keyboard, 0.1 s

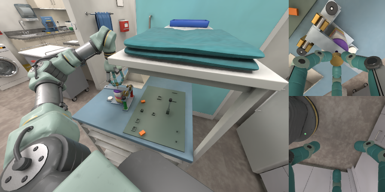R 482 426 -160, 0 100 0, 81 0 -59, 70, tips 0 -43 147, 38 22 147, -37 21 147. L -169 323 506, 0 100 1, -55 0 -84, 21, tips 0 18 147, 16 -9 146, -16 -10 147. Base. Head 34 40. Camera 483, 0 65 76, 100 0 0

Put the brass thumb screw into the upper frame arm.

R> x1 L> f2 x15
